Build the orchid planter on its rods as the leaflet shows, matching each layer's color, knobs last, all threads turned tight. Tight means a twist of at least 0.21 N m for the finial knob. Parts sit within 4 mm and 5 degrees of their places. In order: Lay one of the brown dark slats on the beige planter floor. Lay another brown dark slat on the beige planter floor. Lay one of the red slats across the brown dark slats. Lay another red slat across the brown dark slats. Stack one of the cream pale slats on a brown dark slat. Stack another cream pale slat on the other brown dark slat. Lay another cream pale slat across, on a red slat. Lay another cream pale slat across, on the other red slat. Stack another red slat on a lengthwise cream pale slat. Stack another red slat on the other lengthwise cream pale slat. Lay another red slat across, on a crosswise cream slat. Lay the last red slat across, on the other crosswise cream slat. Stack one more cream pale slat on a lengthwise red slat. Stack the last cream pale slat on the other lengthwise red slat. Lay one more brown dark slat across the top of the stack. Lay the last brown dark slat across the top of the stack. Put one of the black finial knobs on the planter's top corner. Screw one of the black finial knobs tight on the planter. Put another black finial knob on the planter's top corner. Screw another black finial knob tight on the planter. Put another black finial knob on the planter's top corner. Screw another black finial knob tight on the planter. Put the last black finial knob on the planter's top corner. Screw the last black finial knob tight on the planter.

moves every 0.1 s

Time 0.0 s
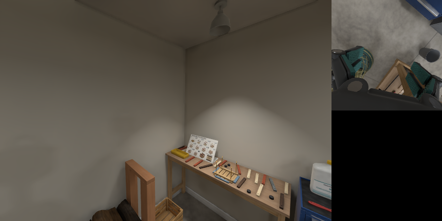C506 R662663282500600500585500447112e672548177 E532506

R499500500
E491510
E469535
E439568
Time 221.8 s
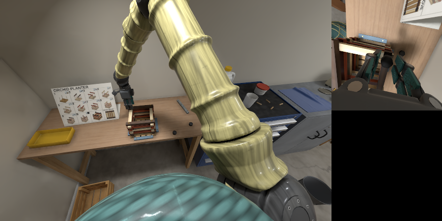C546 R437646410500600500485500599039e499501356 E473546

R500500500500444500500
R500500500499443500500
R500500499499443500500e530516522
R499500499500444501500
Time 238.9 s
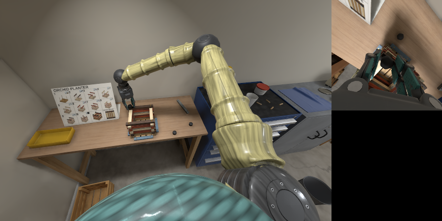C546 R437647412500600500586500551039e545545386 E473546

R500500499500465500500
R500500500500486500500
hold
R500499500500502500500
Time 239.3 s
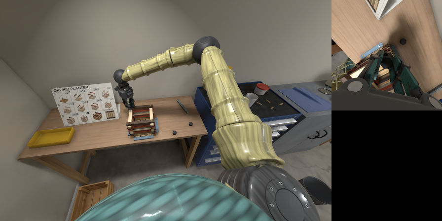C546 R437647412500600500566500576027e546546387 E473546

R500500500500518500500
R500500500500538500500
R499501500500550500500
R499501499500552500500
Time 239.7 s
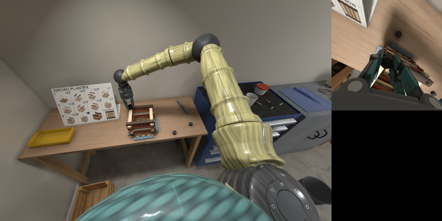C546 R437647412500600500596500528026e545544386 E473546

R499501499500551500500
R499501499500551500500
R499501499500552499500
R499501499500552499500e490487496
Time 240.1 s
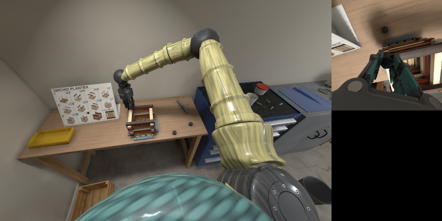C546 R437647411500600500588500453026e542539385 E473546

R499501499500551500500
R499501499500551500500
R499501499500551500500e488484494
R499501499500553500500
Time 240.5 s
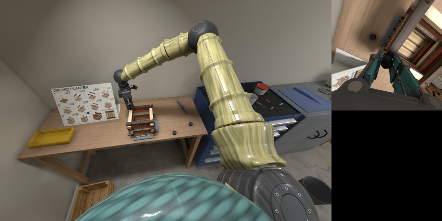C546 R437648411500600500539500408026e538533383 E473546

R499501499500553499500
R499501499500554499500
R499501499500554500500
R499502499500553500500
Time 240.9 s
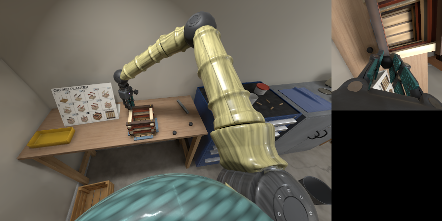C546 R437648411500600500451500413026e534526380 E473546

R499502499500554500500
R499502499500555500500e481481489
R499502499500556499500
R499501499500557499500
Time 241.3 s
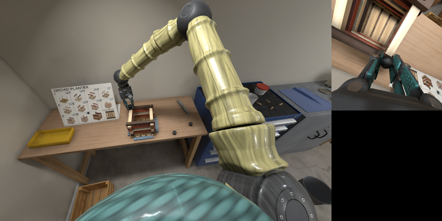C546 R437648411500600500403500477026e526519376 E473546

R499501499500557499500
R500501499500557499500e473480483
R500501499500557499500
R500501499500556499500
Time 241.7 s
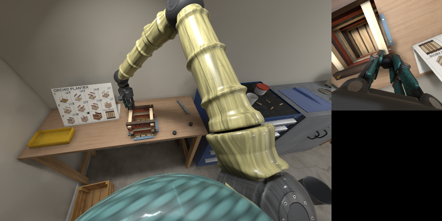C546 R437648411499600500419500558026e517511370 E473546

R500501499500557499500
R500501499500557499500e467485478
R500501498500557499500
R500501499500544499500
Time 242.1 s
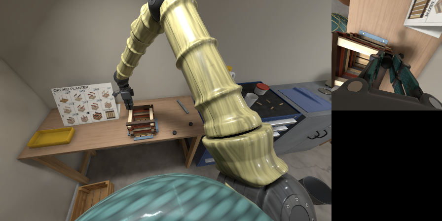C546 R436648410499600500488500599026e504504361 E473546

R501501499500521499500
R501501499
hold
hold
R500500500500500500500
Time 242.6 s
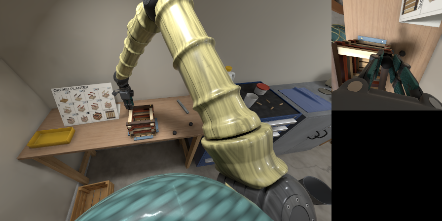C546 R436648410499600500499500600026e501503359 E473546

hold
hold
hold
R500500499500475499513
R501501499500452499500
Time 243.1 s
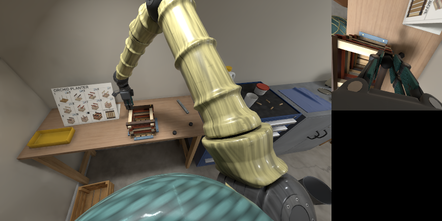C546 R436648410500600500485500599028e503504360 E473546

R501501500500443500500
R501500500499443500500e529515520
R499500499499444500500
R498500499500443500500
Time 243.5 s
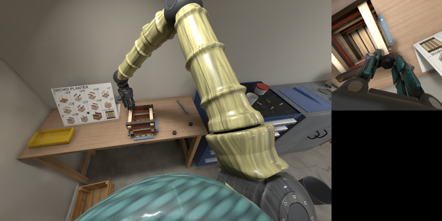C546 R436648410500600500411500545040e516510369 E473546

R500500500500443500500e525518517
R501500500499443500500
R500500500499444501500
R499500500500444501500e520518512
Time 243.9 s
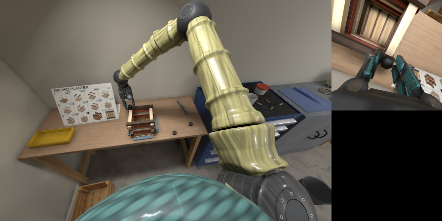C546 R437648411500600500407500462040e526519376 E473546

R499500500500445500500
R499500499500445500500
R500500500500446500500
R500500500500446500500e513516508
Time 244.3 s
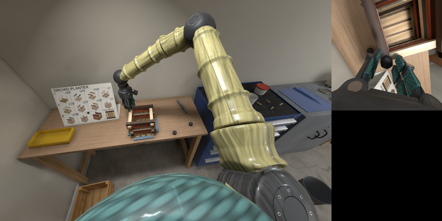C546 R437648411500600500456500410040e534526380 E473546

R500500500499447500500
R499500500500446500500
R500500500500447500500
R500500499500448500500
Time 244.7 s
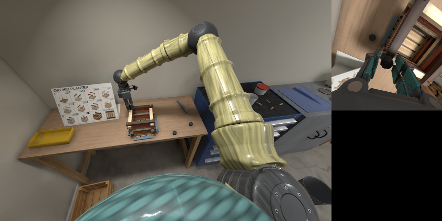C546 R437648411500600500534500406040e539534383 E473546

R500500500500448500500e507512504
R500500500500449500500
R499499499500449500500
R500500500500448500500
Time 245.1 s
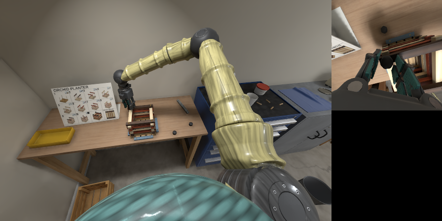C546 R437648411500600501594500466040e542539385 E473546

R500500501500448500500
R500500500500449500500
R500500499500449500500
R499499500500449500500
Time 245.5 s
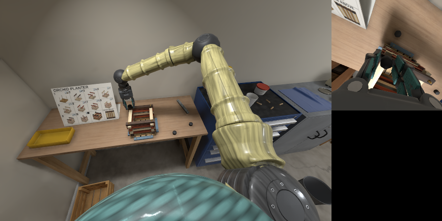C546 R437648411500600500591500541040e545544386 E473546

R500500500500449500460
R500500500500463500500
hold
R500500500500497500500
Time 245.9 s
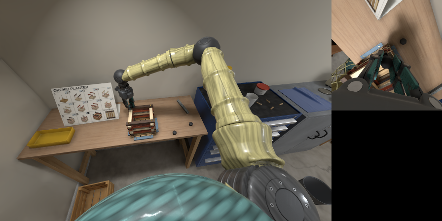C546 R437648411500600500566500575027e546547387 E473546

hold
R500500500500516500500
R500501500500537500500
R499501500500550499500
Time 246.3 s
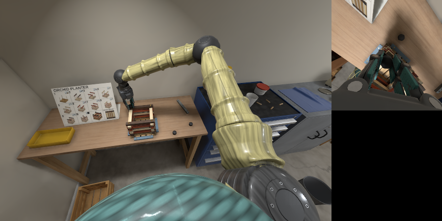C546 R437648412500600500588500548026e546546387 E473546

R499502500500553499500e492488497
R499502500500553500500
R500502500500552500500
R500502500500553499500
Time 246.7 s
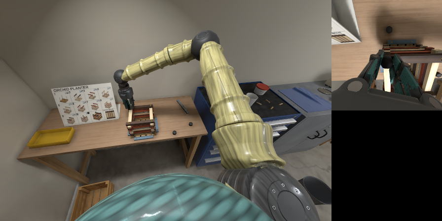C546 R437648411500600500596500471026e543541386 E473546

R499502500500553499500
R499502500500552500500
R499502499500553500500e490485495
R499502499500553499500
